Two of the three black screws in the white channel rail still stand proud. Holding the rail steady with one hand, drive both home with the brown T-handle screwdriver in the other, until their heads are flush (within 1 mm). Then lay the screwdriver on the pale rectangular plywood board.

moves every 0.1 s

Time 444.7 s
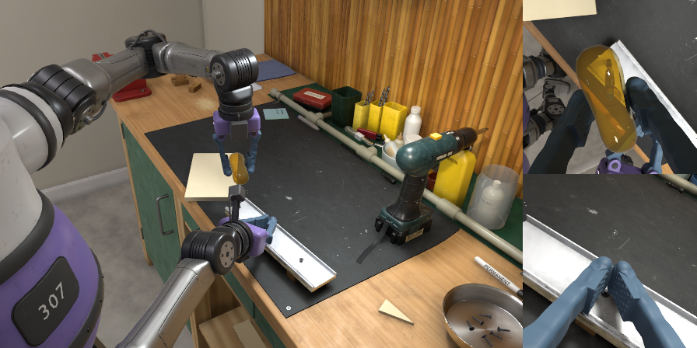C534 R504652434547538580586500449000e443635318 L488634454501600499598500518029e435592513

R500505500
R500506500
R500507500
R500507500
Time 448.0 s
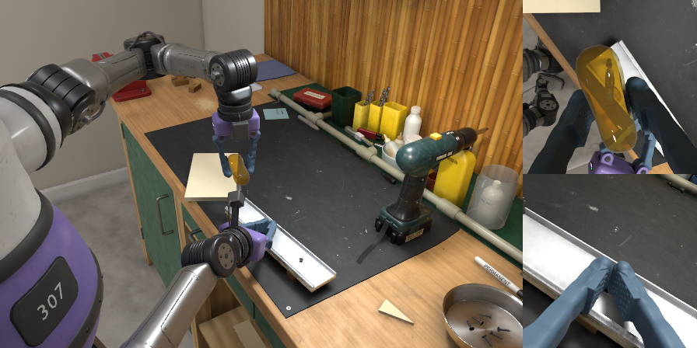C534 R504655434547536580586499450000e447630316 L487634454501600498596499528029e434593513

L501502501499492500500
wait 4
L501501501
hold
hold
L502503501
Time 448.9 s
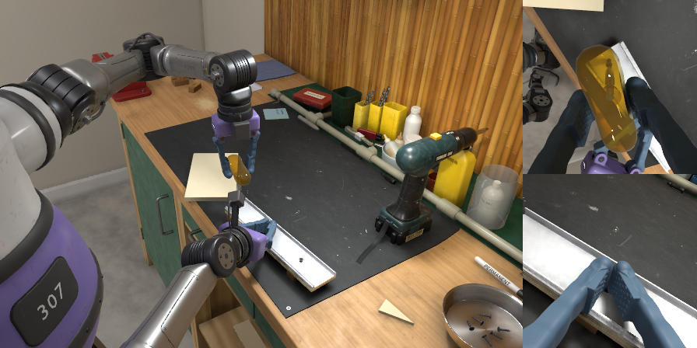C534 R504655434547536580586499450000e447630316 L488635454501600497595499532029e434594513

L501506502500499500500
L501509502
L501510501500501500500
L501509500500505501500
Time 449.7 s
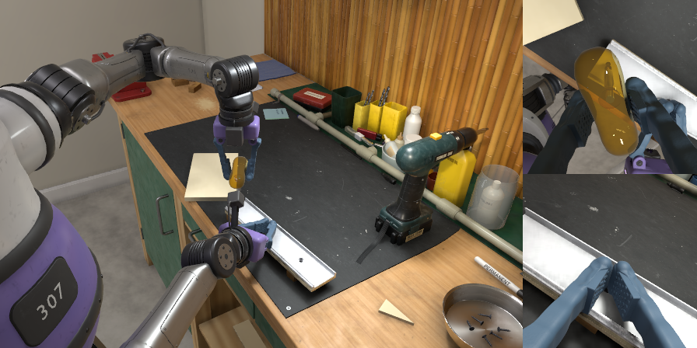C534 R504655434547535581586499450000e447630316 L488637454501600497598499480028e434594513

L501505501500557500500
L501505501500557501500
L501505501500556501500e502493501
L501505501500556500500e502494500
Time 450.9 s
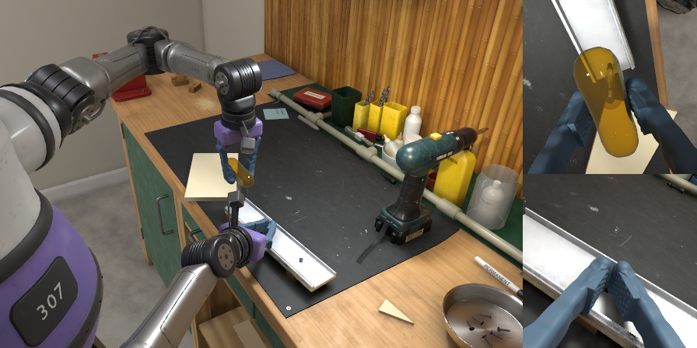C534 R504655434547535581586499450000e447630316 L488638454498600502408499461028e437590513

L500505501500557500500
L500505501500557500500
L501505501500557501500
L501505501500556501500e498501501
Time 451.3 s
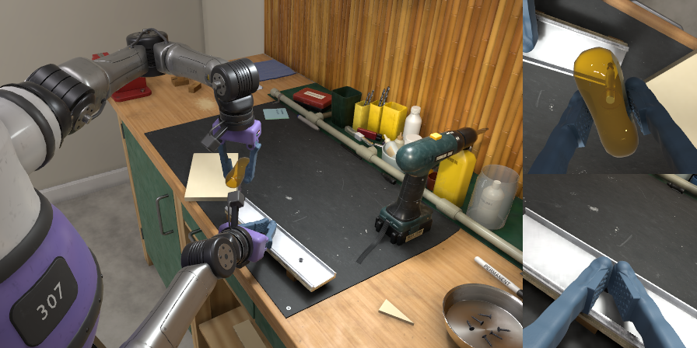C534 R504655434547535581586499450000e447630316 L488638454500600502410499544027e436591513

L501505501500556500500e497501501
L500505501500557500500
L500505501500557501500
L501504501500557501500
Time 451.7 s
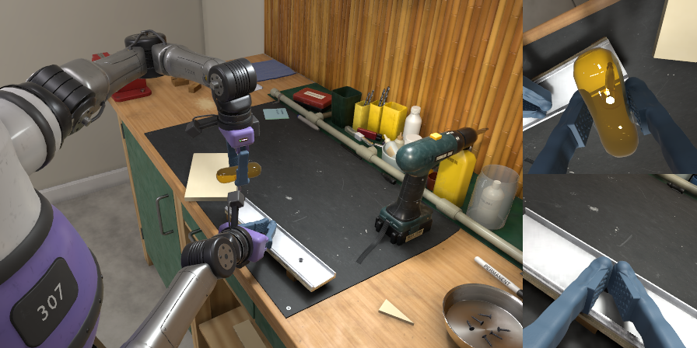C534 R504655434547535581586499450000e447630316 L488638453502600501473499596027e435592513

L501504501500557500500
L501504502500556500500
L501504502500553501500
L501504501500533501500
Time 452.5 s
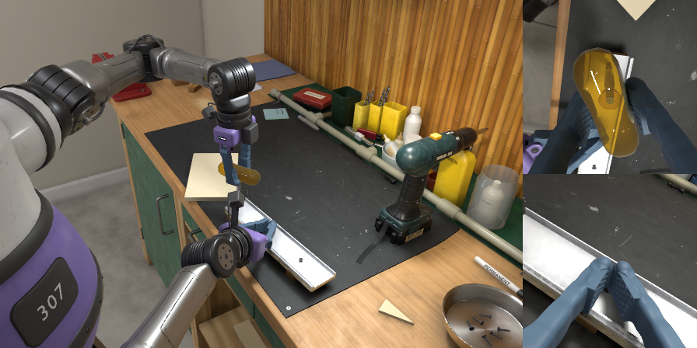C534 R504655434547535581586499450000e447630316 L488638454503600499552499585027e433595513

L501504501500500501500
L501503501500498501500
L501501501500497500500
L501497501
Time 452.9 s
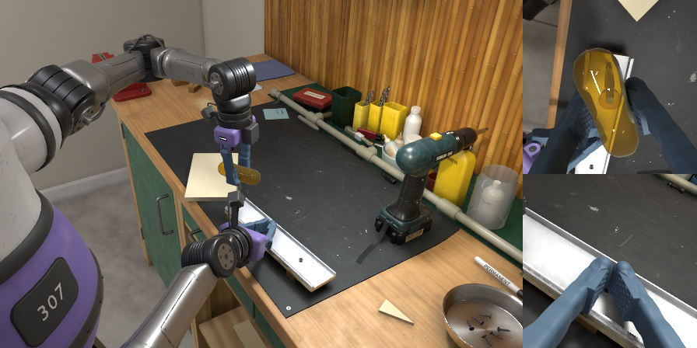C534 R504655434547535581586499450000e447630316 L488638454503600499550499587027e433595513

L501493501500493500500
L501494500500472500500e501493501
L501498500500453500500
L501501500500447501500
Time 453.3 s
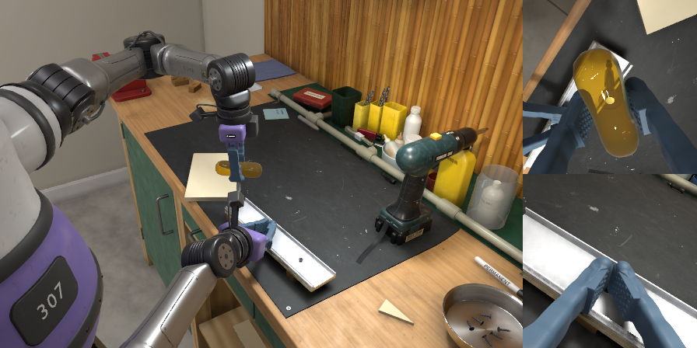C534 R504655434547536581586499450000e447630316 L487636454503600501503499600027e434593513

L501501501500445501500
L502500501500445500500
L501500501500445500500
L501501500500445500500
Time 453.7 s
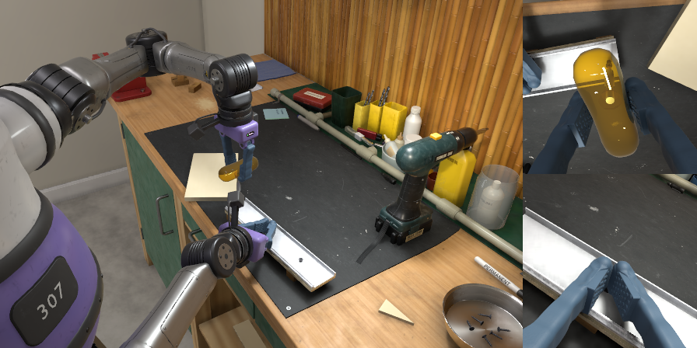C534 R504655434547536581586499450000e447630316 L487636454501600503427499569027e436591513

L501501500500445500500
L501501501500445500500
L501501501500445500500
L501501501500445500500
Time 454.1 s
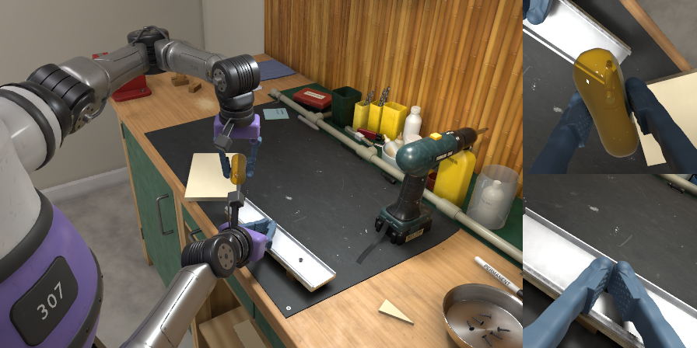C534 R504655434547536581586499450000e447630316 L488636454499600503400499492027e437590513

L501501501500445500500
L501501500500445500500
L501501500500445500500e500498501
L501500501500445500500
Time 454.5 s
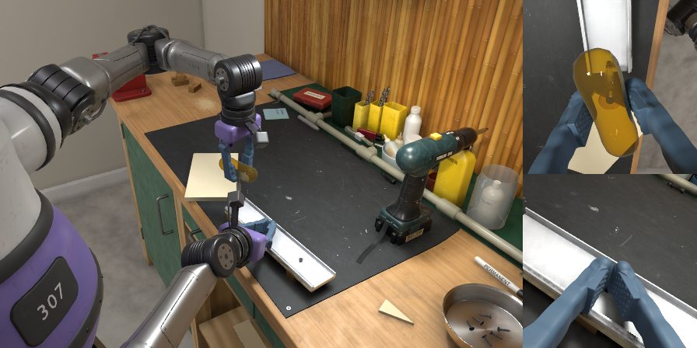C534 R504655434547535581586499450000e447630316 L487636454497600501439499420027e437589513

L501501501500445500500
L502500501500445500500
L502501501500445500500
L501501501500445500500
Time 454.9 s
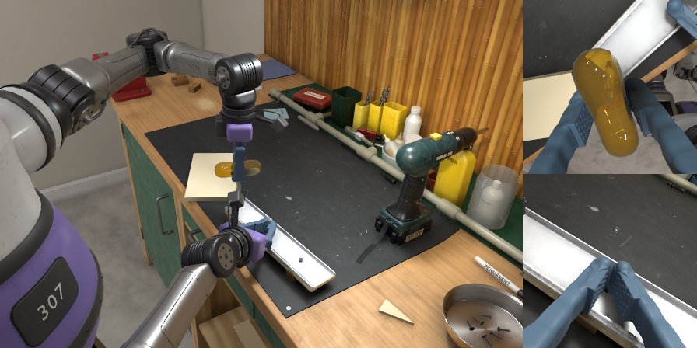C534 R504655434547536581586499450000e447630316 L488636454497600499519499402027e436591513

L501501500500445500500e497501501
L501501500500445500500
L501501501500445501500
L501500501500445500500
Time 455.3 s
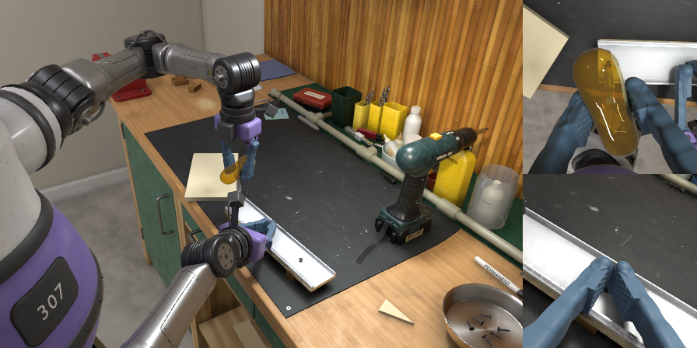C534 R504655434547536581586499450000e447630316 L488636454499600497586499448027e435592513

L501501501500445500500
L501501500500445500500
L501501500500452501500
L501501501500473501500
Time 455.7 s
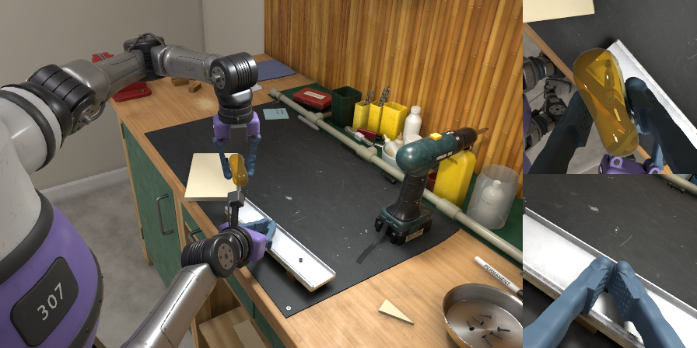C534 R504655434547536581586499450000e447630316 L488636454501600497598500520027e434594513

L501501501500492500500
hold
hold
L501503501500494501500
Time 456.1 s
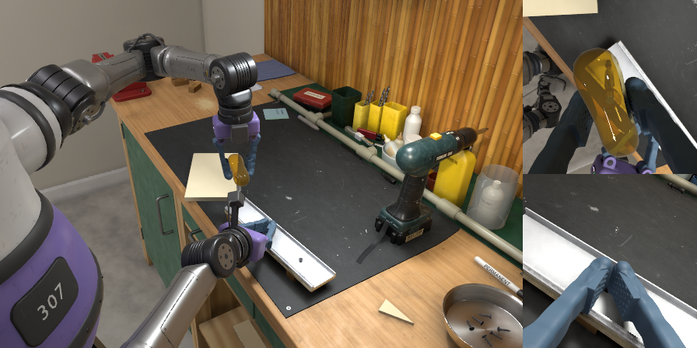C534 R504655434547536581586499450000e447630316 L488636454501600498597499523027e434594513

L501506501500488501500
L501508501
L501508501
L501506501499504500500
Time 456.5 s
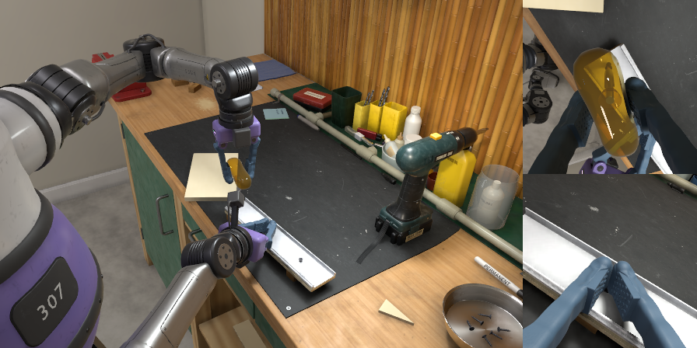C534 R504655434547535581586499450000e447630316 L488638454501600497595500532027e434595513

L501504501500512500500
L501504501500530500500e502495499
L501504501500547500500
L501504501500555500500
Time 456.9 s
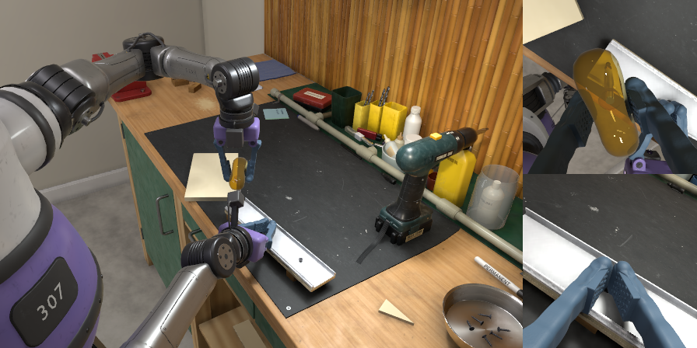C534 R504655434547535581586499450000e447630316 L488638454500600497598499481027e433594513

L501504501500557500500
L501504501500557500500
L501504502500557500500
L501504502500557500500
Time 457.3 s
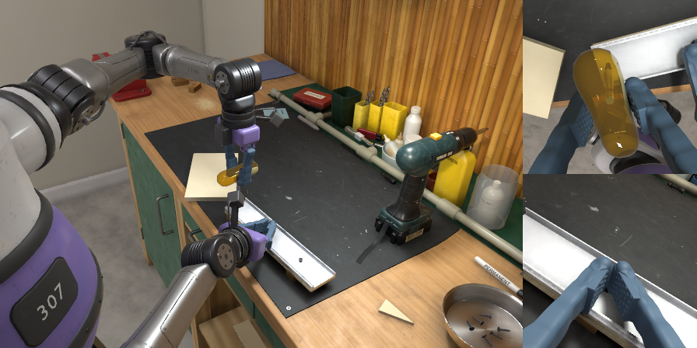C534 R504655434547535581586499450000e447630316 L488638454498600498550499413027e435593513

L501504501500557500500
L502504501500557500500
L502504501500557500500
L501504501500556500500
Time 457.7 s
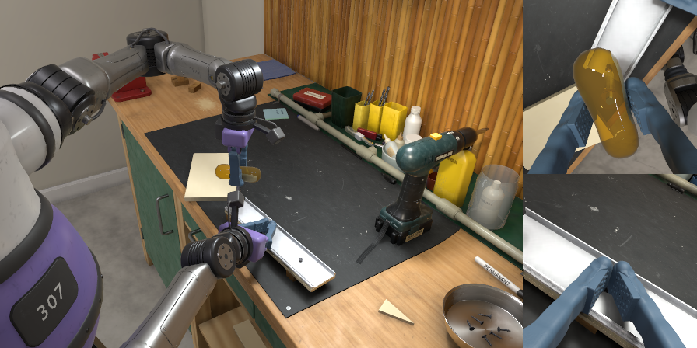C534 R504655434547535581586499450000e447630316 L488639454497600500468499405027e436591513

L501504501500557500500e502495500
L501504501500557500500e500495501
L501504501500557500500
L501504501500557500500
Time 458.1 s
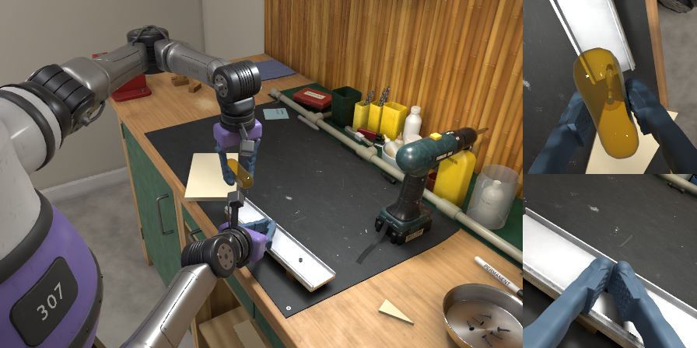C534 R504655434547535581586499450000e447630316 L488639453499600502408500461027e437589513

L502504501500557500500
L501504501500557500500
L501504501500557500500
L501504501500556500500
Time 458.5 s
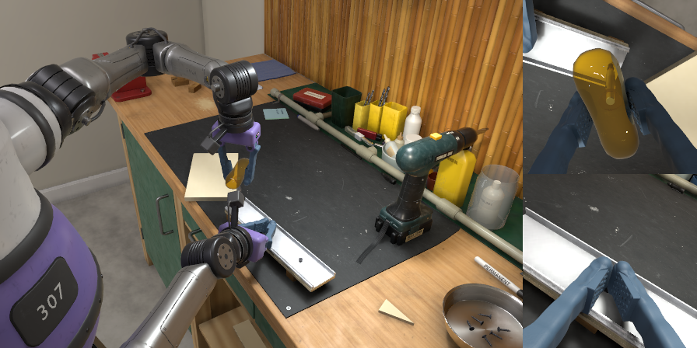C534 R504655434547535581586499450000e447630316 L488639454501600503410500543027e436591513

L501504501500557501500
L501503501500558501500
L501503501499557501500e496503501
L501504501499557500500
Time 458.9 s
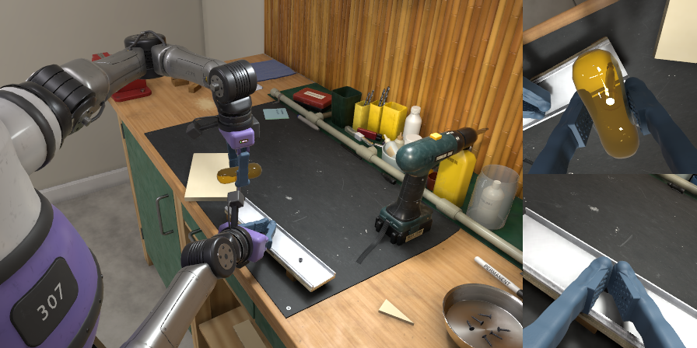C534 R504655434547535581586499450000e447630316 L488639454502600501463500593027e434593513

L501504501500557500500
L500503501500557500500
L500503501500553501500
L501503501500534501500
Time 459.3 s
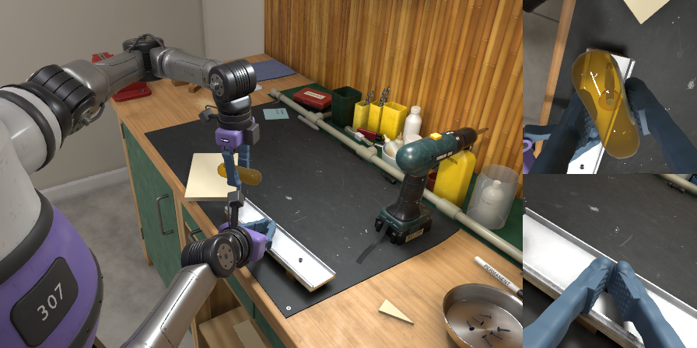C534 R504655434547535581586499450000e447630316 L488639454502600498548500588026e433595513

R501514499
L501503501500503500500
hold
hold
hold
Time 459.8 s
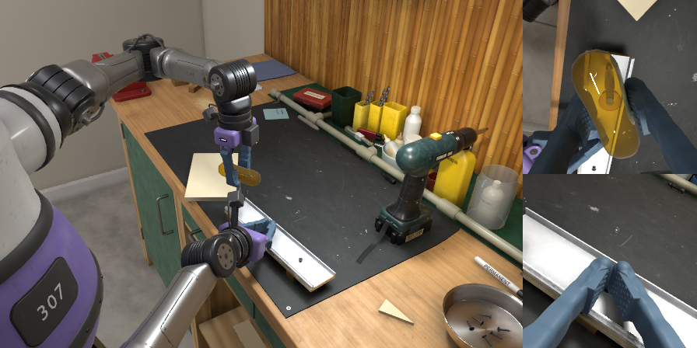C534 R504655434547536581586499450000e447630316 L488639454502600498552500585026e433595513

R501510499498501502540 L501499501
R501504499498501502540 L501494501
R501493499499501502540 L501486500
R498482500500500501538 L500479499
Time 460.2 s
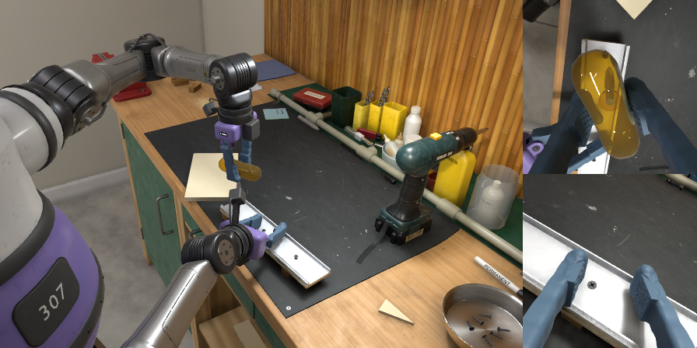C534 R504652434547537580586501449046e448630316 L488635454502600498552500585026e434594513

R496471495 L501477493498498502500
R493469487e508488483 L503479486496495504500
R488471477499500500500 L505486476493492506500
R483473469498500499500 L507493467491489507500
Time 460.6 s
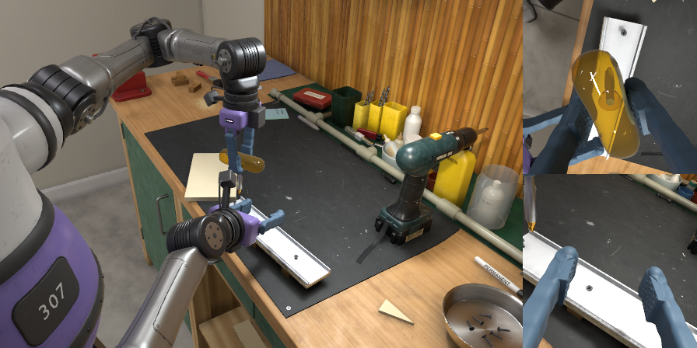C534 R500639426548538579586499449056e450626308 L489627446496599491544510589026e440585512

R481475463495502498500 L508497460488487509500
R482476459491504496500e503488467 L509500455486485510500e524469487
R485477457486506494500e506479470 L510501454486484510500e525476485
R486478455482507492500e508473476 L510501454486485511500
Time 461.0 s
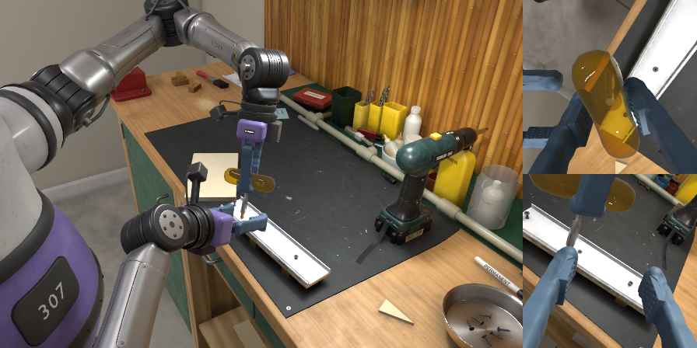C534 R492628408556546569581484444056e451621294 L493627426485594471520532593026e451570506

R486478454480508491500e509469480 L510501454485484511500
R487478454480509491500e509466484 L511501453485484510500
R487478454479509491500 L511501454485484510500
R487478453479509492500 L511501454486484510500e521493482
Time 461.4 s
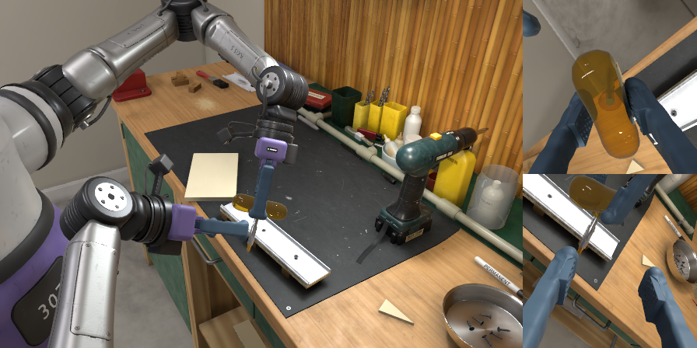C534 R486619388570555545570457443056e455607285 L498627406479583448492552585026e461564498

R489478454479509492500 L511500454486484510500e520490480
R491481457480509492500 L511500454486484510500e520491479
R499489467484508493500 L511500454485484511500e520496479
R508498478488506495500e501475496 L512501455486484510500e520501480
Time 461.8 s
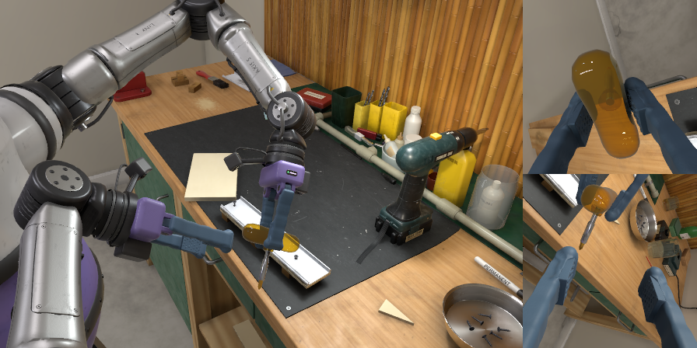C534 R483612372580555523558436450056e456593282 L502627385482567428464564568026e471560488

R519508491493503498500e501478497 L511501460487485509500e518504481
R524514500497501499500e500492499 L509500466489487508500e515508485
R520514503 L507500476492491506500e510511492
R514509503 L504500485494494504500e506509496
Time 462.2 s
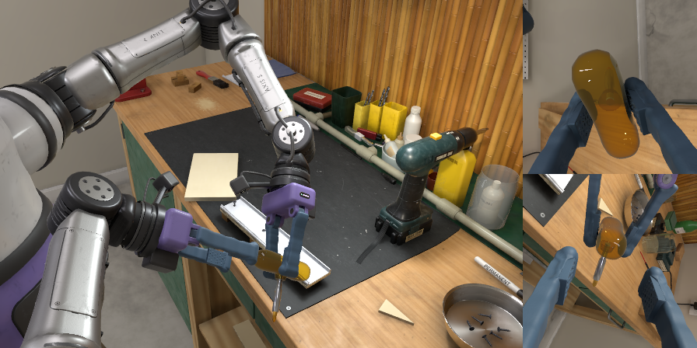C534 R492617371582555518556432452056e457589281 L506627372488554417447567552026e477562481

R506505502 L502500493e503505499
Le501503500
R500500500
hold
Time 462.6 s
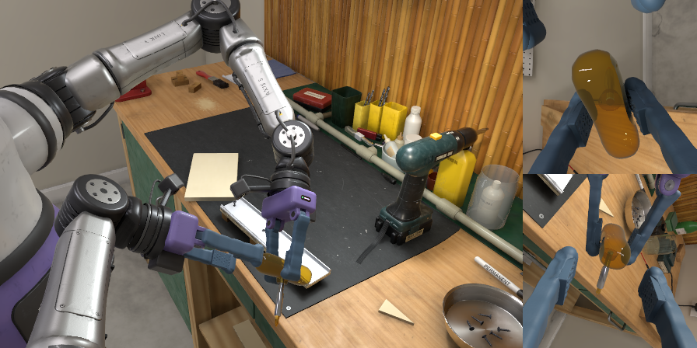C534 R493618371582555519556433452056e457590281 L506627371489553416445567550026e478564481

hold
hold
L499500499
L499499499
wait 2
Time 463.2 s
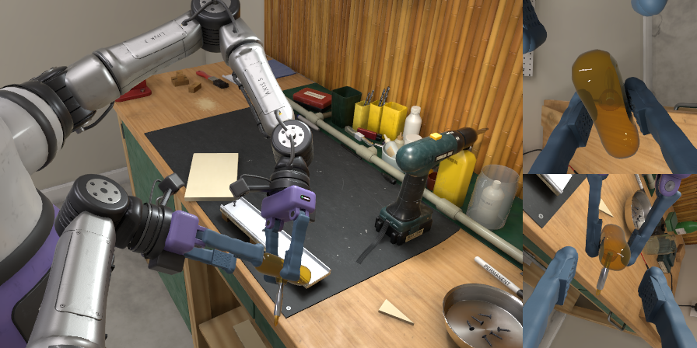C534 R493617371582555519556433452056e457590281 L506627371489553416445567550026e478564481

L499500500
hold
R502501501500501501500 L500500500
R506502501
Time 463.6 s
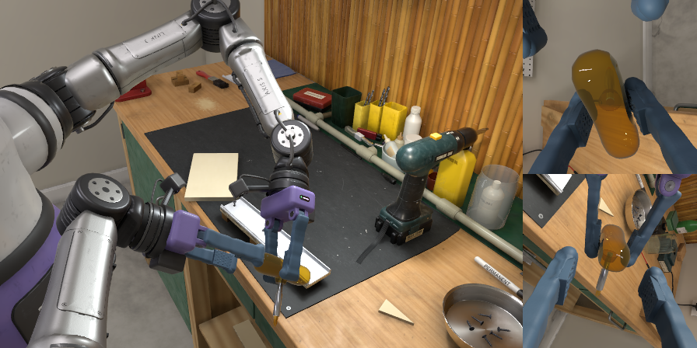C534 R494618371581555518556433451056e457590281 L506627371489553416445567550026e478564481

R510504502501501502500
R514507503501502503500
R516507504500502502500
R515507503500502502500
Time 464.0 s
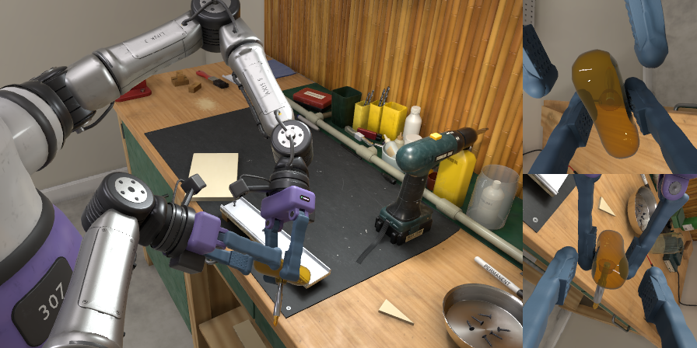C534 R500621373580558516557435450056e457591283 L506627371489553416445567550026e478564481

R511506502
R507504502
R503503501
hold
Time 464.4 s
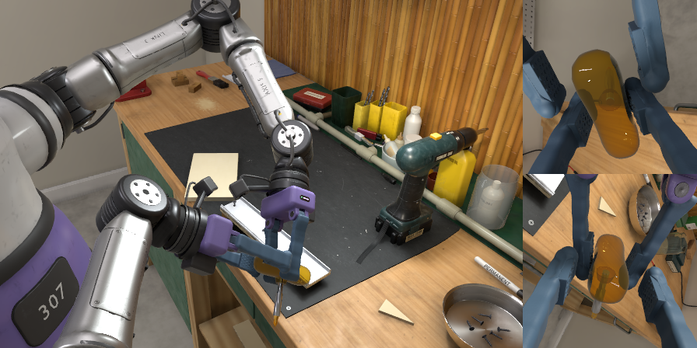C534 R503622373580559516557436449056e457592284 L506627371489553416445567550026e478564481

hold
hold
R500500500500500500460
R500500500500500500460
R500500500500500500460
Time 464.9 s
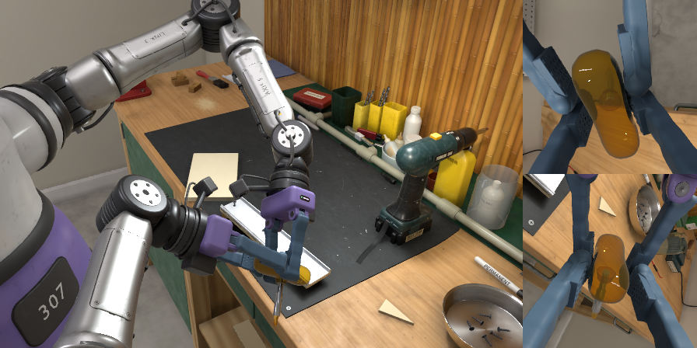C534 R503622373580559516557436449031e457592284 L506627371489553416445567550026e478564481

R500500500500500500466
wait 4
L500500500500500500529
hold
hold
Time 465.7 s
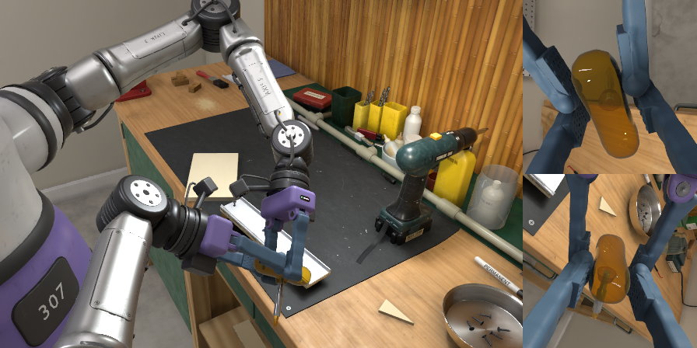C534 R503622373579559516557436449030e457592284 L506627371489553416445567550050e478564481

hold
hold
hold
L500498503
L501494509
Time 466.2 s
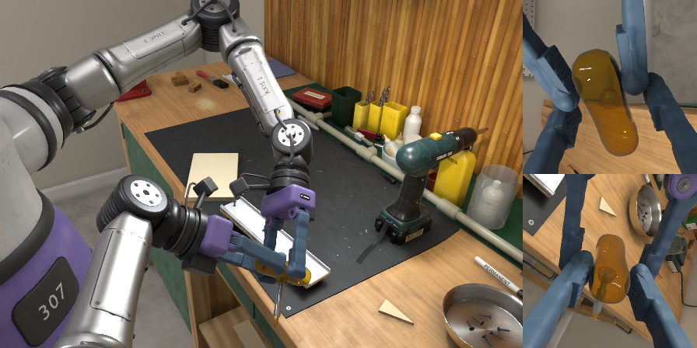C534 R503622373580559516557436449030e457592284 L506627372489553416445567550055e478563481

L501489518
L499485528499499500500
R498499500500499500500 L494482536496497501500
R495499501499498499500 L487483541494495502500
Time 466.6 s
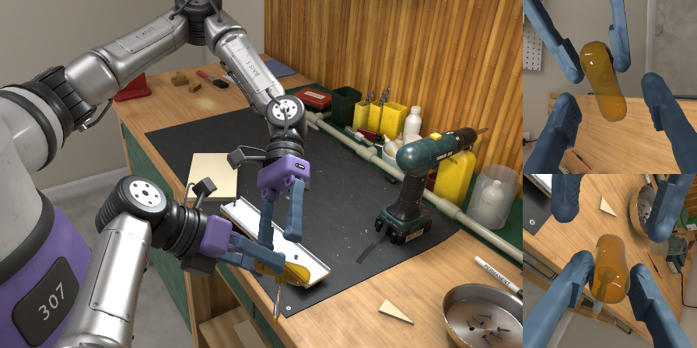C534 R502622373579559517558436450030e457592284 L505620385491549413443569545055e468564492

R491499503497495499500 L482487537492493502500
R486499505495493499500 L480492528492493502500
R483498505494492499500 L483498513493495502500
R482498505493491498500 L489504494496497501500
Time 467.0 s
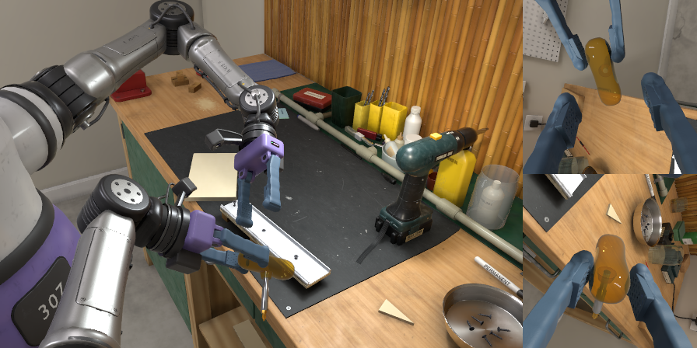C534 R496622375579558520561431461030e457590284 L497617394499539408438572531055e451574506

R485499503495492499500 L494508484498498501500
R490500502497495499500 L498507484
R494499502498497499500 L500505489
hold
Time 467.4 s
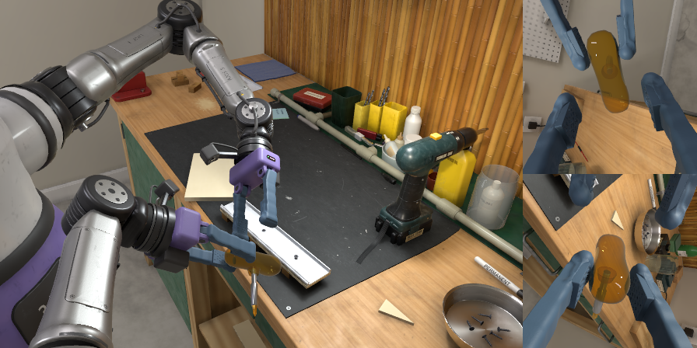C534 R492621376578558523563428469030e458588284 L496620388499538408437571530055e456573504

hold
hold
L499502496
L499504490
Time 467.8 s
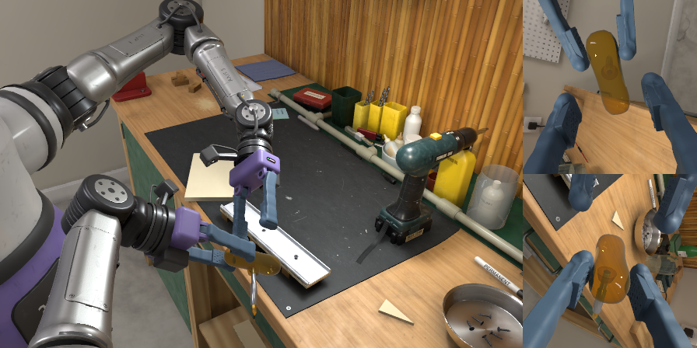C534 R492621376578558523563428469030e457588284 L496620387499538408437571530055e457573503

L499506485
L500507482
L500507482500499499500
L500506484
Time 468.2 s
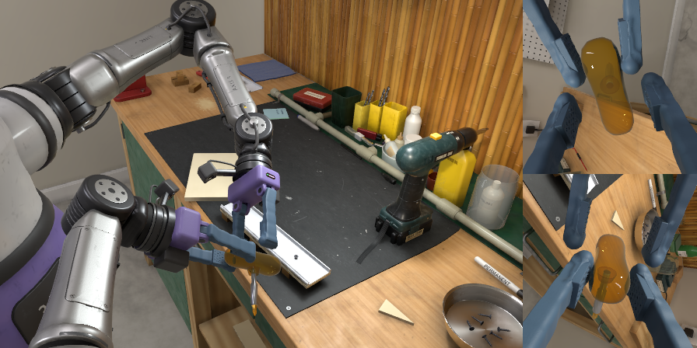C534 R492621376578558523563429469030e458588284 L496623380500539408437572530055e463572498

L500504489
L500502494
L500501497
hold
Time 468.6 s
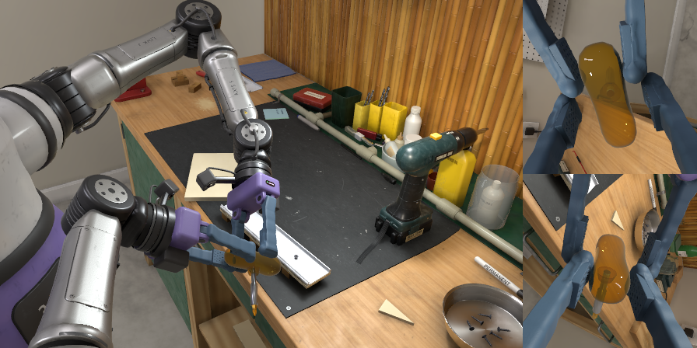C534 R492621376578558523563428469030e457588284 L496624377500538408437572530055e467572496

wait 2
L500500501500500500460
L500500500500500500460
L500500500500500500460
L500500500500500500460
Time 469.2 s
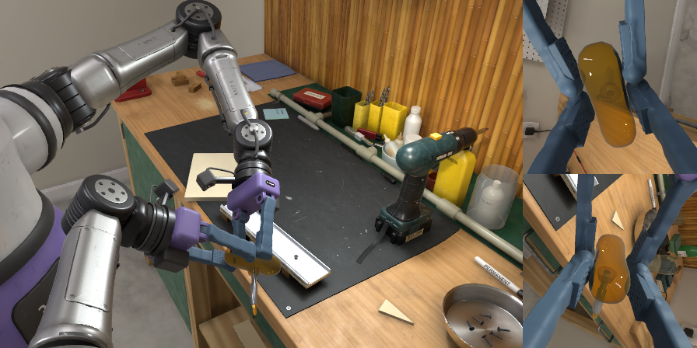C534 R492621376578558523563428469030e458588284 L496624377500538408437572530031e467572496

hold
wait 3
R500500500500500500521
hold
hold
